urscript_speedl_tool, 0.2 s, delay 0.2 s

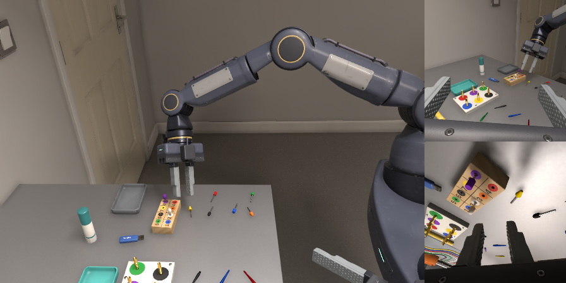R -98 574 692, 4 79 -61, 80 34 50, 28. L 99 418 309, -72 7 69, 70 12 71, 110. Camera 647, -2 53 85, 100 4 0

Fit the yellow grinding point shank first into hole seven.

speedl(in_tool([0.020, 0.033, 0.014, 0.22, -0.38, 0.54]), a=5) # right
rq_move(191) # right
speedl(in_tool([0.001, 0.002, 0.000, 0.00, 0.00, 0.00]), a=5) # left
rq_move(0) # left
